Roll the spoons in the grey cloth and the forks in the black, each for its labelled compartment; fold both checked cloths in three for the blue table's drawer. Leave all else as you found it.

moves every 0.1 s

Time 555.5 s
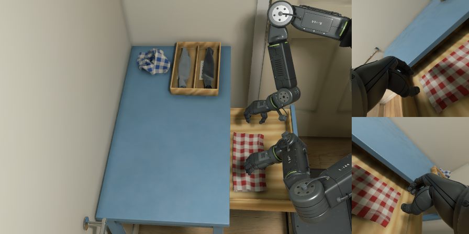C553 R551836491493600502402493521034t513516604i518562605m504563605r490563602l477565592e574741538 L545836437492600501599508492033t512484605i518438605m503438605r490437602l477436592e569761366

R500461500499500498500e511465508 L484459488500494502500e506474487
R501460500499500498500 L480457485500493502500e506472487
R501464500 L478461483500492502500
R501473500500500498500 L476470481500491502500
R501480500 L474478478499490503500
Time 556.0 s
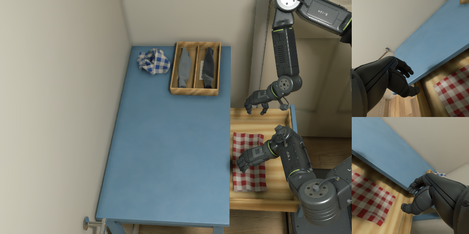C553 R551821491496600501402496521034t513516604i518562605m504563605r490563602l477565592e578728541 L537820431490599500599510502033t512484605i518438605m503438605r490437602l477436592e572751360

R501485500500500498500 L470483473499489503500
R502486500 L467485468499487503500
R502487499 L464486463499486503500
R502487499 L462487460499485503500e508494491
R502488499500500499500 L460487458499484503500e506493493
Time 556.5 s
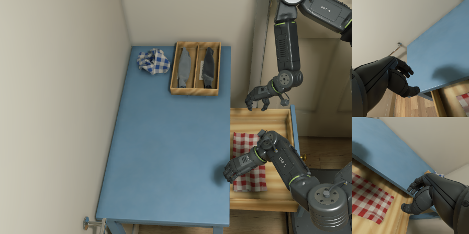C553 R552815490498600501402498521034t513516604i518562605m504563605r490563602l477565592e581723543 L523814417487599497597514520033t512484605i518438605m503438605r490437602l477436592e576749355

R502489499 L459488456499483503500e504493496
R502490499 L459488456499483503500
R502491499 L460489455499483503500l500501500
R503492499 L461490456499483503500
R503492500499500499500 L463491458499484503500
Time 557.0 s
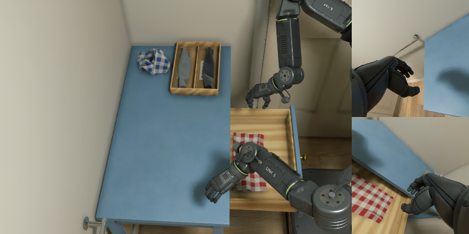C553 R552811490499600501402499521034t513516604i518562605m504563605r490563602l477565592e583720543 L505809398485599492589517543033t512484605i518438605m503438605r490437602l477436592e577747354

R502493500 L465493462498485503500
R502494500 L469494466498487502500t500499500m500501500e493498509
R502495500 L474494471499489502500r500501500
R502496500 L479495476499491502500
L485497482499493502500
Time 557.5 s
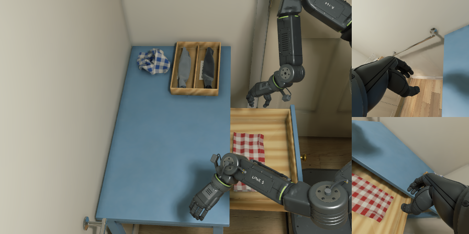C553 R553809490500600500402500521034t513516604i518562605m504563605r490563602l477565592e584718544 L492807383484598488579520559032t513483605i518438605m503438605r490438602l477436592e575747356

L490498489
R501499500 L495498495499498501500
hold
hold
L501499500
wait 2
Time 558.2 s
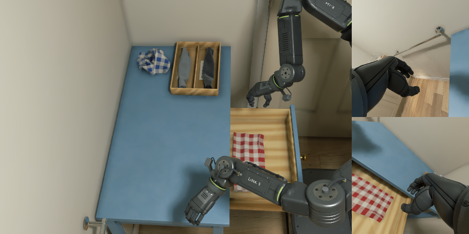C553 R553809489500600500402500521034t513516604i518562605m504563605r490563602l477565592e584718544 L489806380484598487576521561032t513483605i518438605m503439605r490438602l477436592e574747358

B501501497
B503502490
B505503480
B507504470
B510506461
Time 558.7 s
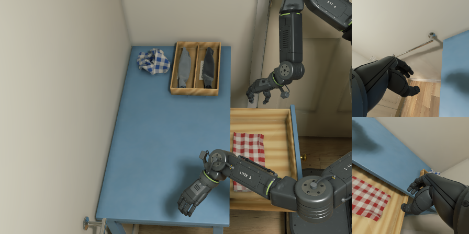C553 R553809495500600500404500527034t513516604i518562605m504563605r490563602l477565592e587718546 L482807390483598488580521556032t513483605i518438605m503439605r490438602l477436592e567747361

B513508452
B515509444
B517510436
B519511430
B520512425
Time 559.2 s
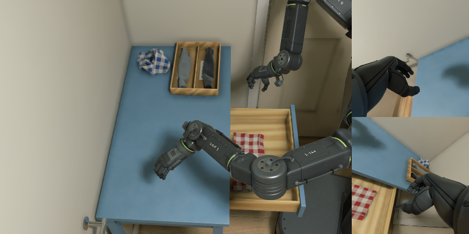C553 R555809513500600500412500548034t513516604i518562605m504563605r490563602l477565592e598718555 L463807426481598492590521538032t513483605i518438605m503439605r490438602l477436592e541747378

B521512421
B522512417
B523512414
B523513414
B523513414
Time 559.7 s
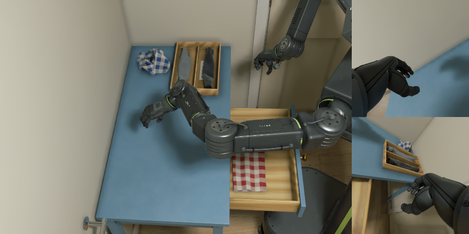C553 R564809536500600500430500571034t513516604i518562605m504563605r490563602l477565592e618718564 L450807481479598498597521509032t513483605i518438605m503439605r490438602l477436592e512747411

B523513415
B522512418
B521512422
B519511427
B518510432
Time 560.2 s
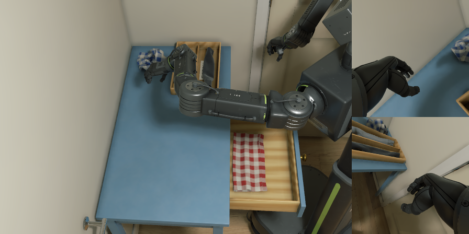C553 R579809555500600500453500588034t513516604i518562605m504563605r490563602l477565592e639718566 L454807533479598504596521482032t513483605i518438605m503439605r490438602l477436592e493747450

B516509439
B514508446
B512507455
B509506464
B507505473
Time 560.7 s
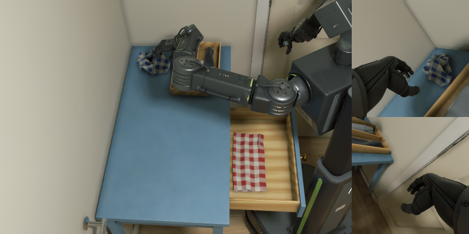C553 R590809564500600500468500595034t513516604i518562605m504563605r490563602l477565592e652718564 L463807563480598507592521466032t513483605i518438605m503439605r490438602l477436592e487747476

B504503483
hold
hold
hold
L497505501500498499500t500499500r500503500l500503500 B500500500
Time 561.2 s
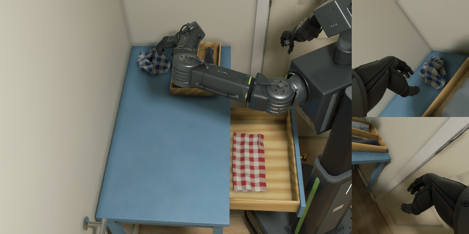C553 R591809564500600500470500595034t513516604i518562605m504563605r490563602l477565592e654718564 L465806566480598508591521464032t513483605i518438605m503439605r490438602l477436592e487747481

L491513504499496497500t500494499i500503500m500501500r500505500l500505500
L484524508498493495500t500497500i500502500m500502500r500502500l500501500
L480532511498491494500t500495500i500505500m500505500r500505500l500505500
L479537512498490494500t500497500i500505500r500505500l500505500
L481539512499491494500t500496500i500505500m500505500
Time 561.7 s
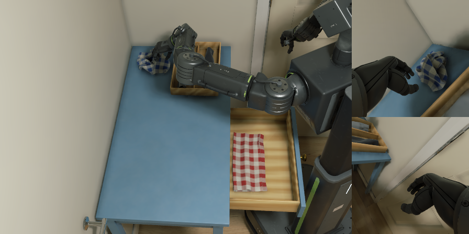C553 R591809564500600500470500595034t513516604i518562605m504563605r490563602l477565592e654718564 L458818570488599503596513474021t513477604i518444605m503443605r490445602l477443592e490753488

L487539511499492495500t500496500i500505500m500505500r500505500l500505500
L492539510500493496500t500496500i500505500r500504500l500505500
L496537509500494497500t500496500i500505500m500505500
L498533507t500499500i500501500m501500500
L500527504t500494499i500503499m500502500
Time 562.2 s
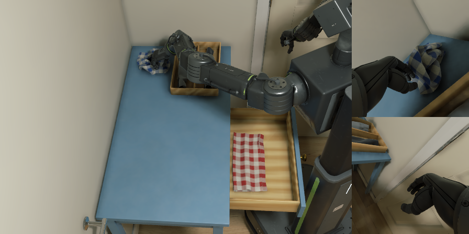C553 R591809564500600500470500595034t513516604i518562605m504563605r490563602l477565592e654718564 L454834574493600501598507482011t513473604i518449605m504448605r490450602l477449592e499765499

L501521501500499500500t500498500i500501500m500502500
L501517500t500496499i500503500m500501500r500504500l500504500
L502513499t501491497i500506499m500503499r500505500
L502510499t500498500i500501500m500501500r500503500l500502500
L501507499t499503501i500499500r500498500l501497500
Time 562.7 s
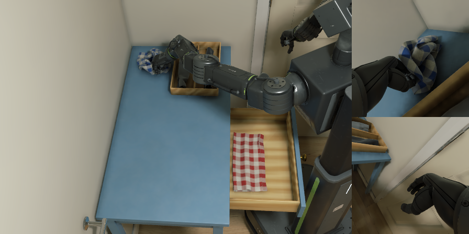C553 R591809564500600500470500595034t513516604i518562605m504563605r490563602l477565592e654718564 L454841575494600501598506483001t513466603i518454605m503451605r490454602l476452592e504770503

Li500497501
Li500497501r500497500
Lt499506501i500496501
Lt499507502
Li500495501
Lt499508502
L502502497t499508502
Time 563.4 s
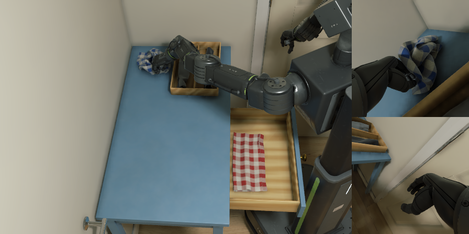C553 R592809564500600500470500595034t513516604i518562605m504563605r490563602l477565592e654718564 L454841575493600501598507483003t513467603i517452605m503451605r490451602l477449592e505771503

L501502495t499509502i500496501
L501502491t499510502e493495494
L500502486t499511503
L499502481i501497501
L498502478t498502501i500501500r500504500l500504500
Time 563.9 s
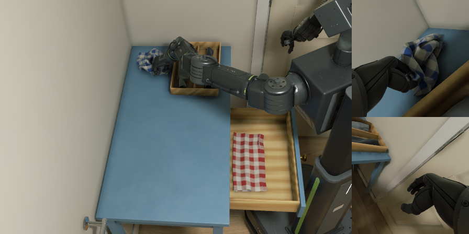C553 R592809564500600500470500595034t513516604i518562605m504563605r490563602l477565592e654718564 L454841572493600502598507483008t515470605i518449606m503451605r490451602l477449592e501768500

L498503476t499493498i500505499m500502500r500505500l500505500
L498503476t499490496i499507498m500503499r500505500l500505500
L498503477t498494498i500504499
L498501478t498500500m500501500r500502500
L499501481t499503501i500499500
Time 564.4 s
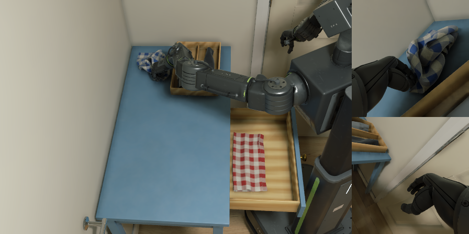C553 R591809564500600500470500595034t513516604i518562605m504563605r490563602l477565592e654718564 L453841563493600502598507483000t514463602i518454604m503453604r490456602l477454592e493766491

L499501485t499504501m500499500l500501500
hold
L500501495m500499500
hold
Lt499501501m500501500
Li500501500
hold
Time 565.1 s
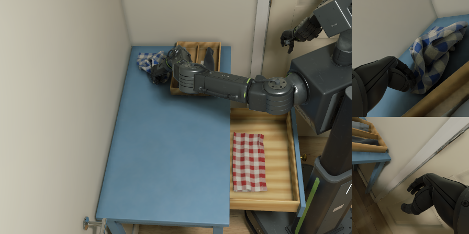C553 R591809564500600500470500595034t513516604i518562605m504563605r490563602l477565592e654718564 L453841560493600501598507483000t514464603i517453604m503453604r490457602l477455592e491765487

hold
L500498498t499502500i500499500
L500496498500499500500t499504501m500499501r500498500l500498500
L499493499500499499500t499507502i500496501m500496501r500494500l499494500
L499491500500498499500t499507502i500496501m500495501r500492500l500494500
L499491501500498498500t499508501i500494501m500494500r500491500l501494500
